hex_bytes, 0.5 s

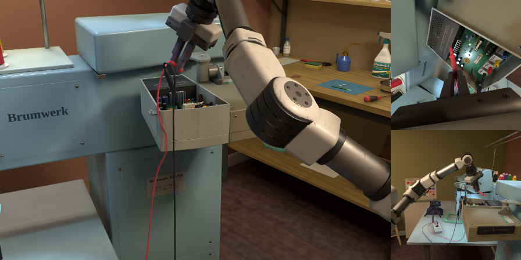R -41 246 1039, -40 88 26, 80 47 -37, 10. Camera 565, 0 37 93, 100 0 0

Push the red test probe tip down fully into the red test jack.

6B18C87007FC65BC18F49
